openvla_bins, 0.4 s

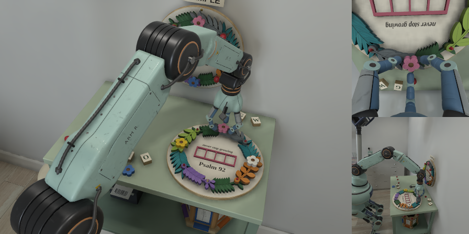R 164 29 1124, -3 74 67, -66 -52 54, 45, tips 0 -30 146, 28 16 146, -25 15 146. Base. Camera 812, 4 -74 -67

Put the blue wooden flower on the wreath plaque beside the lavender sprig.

114 119 109 128 132 132 82 128 128 128 126 126 128 127 128 129 128 128 128
